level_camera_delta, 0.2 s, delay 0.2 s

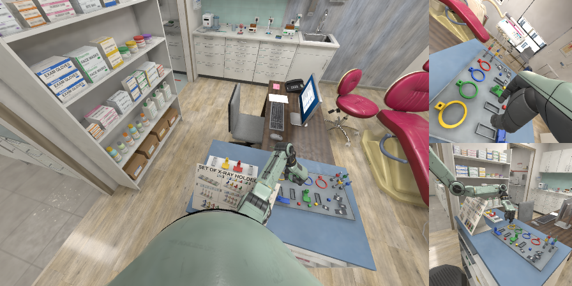R 452 823 404, -3 100 -9, 94 0 -35, 18, tips 20 30 149, 20 82 150, 8 52 89, -13 49 80. Base. Camera 944, 0 77 64, 100 0 0

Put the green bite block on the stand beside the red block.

R585512464499492500499t501500500i500500499m500499499r500500500 B500500500
